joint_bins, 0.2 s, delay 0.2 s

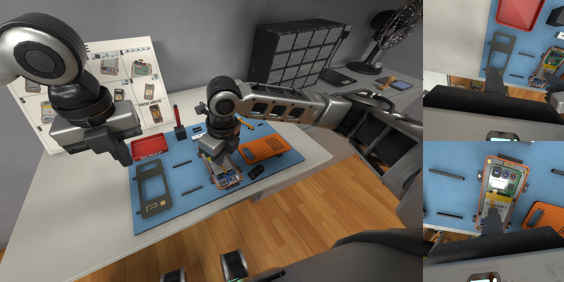R joints 69 36 -75 118 76 -100 43, 362 -108 40, 0 0 -100, 58 -81 0, 0. L joints 110 37 -100 121 105 -84 -89, 348 107 140, 0 0 -100, 16 -99 0, 0. Torso joints 384. Base. Head -15 47. Camera 117 -20 406, 65 -17 -74, -26 -97 0

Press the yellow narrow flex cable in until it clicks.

125 128 126 126 124 131 126 0 128 128 128 127 128 128 127 0 128 128 128 128 128 128
